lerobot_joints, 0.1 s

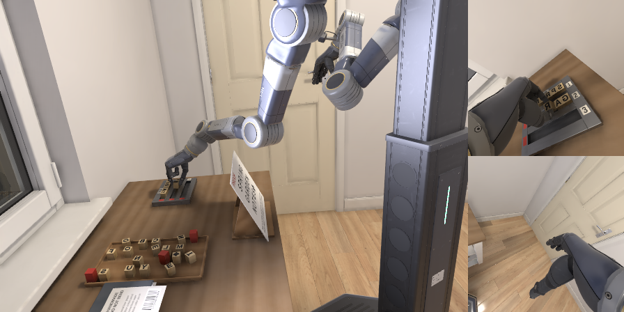R joints -66 50 72 128 -37 -97 -36, 422 -165 335, 0 0 -100, 100 0 0, 96, tips 15 -12 123, 21 106 124, 4 106 125, -13 107 122, -28 104 102. L joints 20 28 -13 48 -38 -53 72, 571 430 44, 7 13 -99, -47 -87 -15, 5, tips 15 -33 124, 15 -63 125, 7 -45 63, -10 -42 56, -22 -42 51. Torso joints 688. Base. Camera -587 724 550, 85 -40 -34, -46 -88 -10
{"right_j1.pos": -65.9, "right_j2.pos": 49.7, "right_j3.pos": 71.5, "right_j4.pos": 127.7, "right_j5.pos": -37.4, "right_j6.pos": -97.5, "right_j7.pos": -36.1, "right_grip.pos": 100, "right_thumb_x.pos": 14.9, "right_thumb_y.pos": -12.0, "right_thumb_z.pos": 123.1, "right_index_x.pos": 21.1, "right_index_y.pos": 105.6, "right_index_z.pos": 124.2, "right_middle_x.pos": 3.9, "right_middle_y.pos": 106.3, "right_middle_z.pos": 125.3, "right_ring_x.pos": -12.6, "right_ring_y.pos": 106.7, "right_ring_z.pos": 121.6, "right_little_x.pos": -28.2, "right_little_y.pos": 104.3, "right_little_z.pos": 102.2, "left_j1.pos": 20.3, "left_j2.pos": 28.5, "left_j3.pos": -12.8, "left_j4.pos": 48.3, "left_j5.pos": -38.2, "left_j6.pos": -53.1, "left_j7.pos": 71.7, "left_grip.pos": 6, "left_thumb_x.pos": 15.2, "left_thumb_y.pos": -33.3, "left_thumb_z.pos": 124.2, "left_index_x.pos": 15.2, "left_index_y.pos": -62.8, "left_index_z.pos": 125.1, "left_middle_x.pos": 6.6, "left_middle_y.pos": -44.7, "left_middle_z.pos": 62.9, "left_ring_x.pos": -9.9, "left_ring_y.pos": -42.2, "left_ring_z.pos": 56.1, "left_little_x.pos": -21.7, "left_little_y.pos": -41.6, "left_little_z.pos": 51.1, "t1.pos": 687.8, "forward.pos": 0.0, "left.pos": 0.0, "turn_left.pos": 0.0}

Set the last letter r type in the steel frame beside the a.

{"right_j1.pos": -65.9, "right_j2.pos": 49.7, "right_j3.pos": 71.5, "right_j4.pos": 127.7, "right_j5.pos": -37.4, "right_j6.pos": -97.5, "right_j7.pos": -36.1, "right_grip.pos": 100, "right_thumb_x.pos": 14.9, "right_thumb_y.pos": -12.0, "right_thumb_z.pos": 123.1, "right_index_x.pos": 21.1, "right_index_y.pos": 105.6, "right_index_z.pos": 124.3, "right_middle_x.pos": 3.9, "right_middle_y.pos": 106.3, "right_middle_z.pos": 125.3, "right_ring_x.pos": -12.6, "right_ring_y.pos": 106.7, "right_ring_z.pos": 121.6, "right_little_x.pos": -28.2, "right_little_y.pos": 104.3, "right_little_z.pos": 102.2, "left_j1.pos": 20.2, "left_j2.pos": 28.5, "left_j3.pos": -12.6, "left_j4.pos": 48.0, "left_j5.pos": -37.7, "left_j6.pos": -53.2, "left_j7.pos": 71.4, "left_grip.pos": 0, "left_thumb_x.pos": 16.1, "left_thumb_y.pos": -48.4, "left_thumb_z.pos": 119.5, "left_index_x.pos": 17.1, "left_index_y.pos": -48.7, "left_index_z.pos": 121.0, "left_middle_x.pos": 6.6, "left_middle_y.pos": -44.8, "left_middle_z.pos": 62.8, "left_ring_x.pos": -10.4, "left_ring_y.pos": -41.7, "left_ring_z.pos": 56.6, "left_little_x.pos": -21.1, "left_little_y.pos": -40.7, "left_little_z.pos": 51.8, "t1.pos": 687.8, "forward.pos": 0.0, "left.pos": 0.0, "turn_left.pos": 0.0}
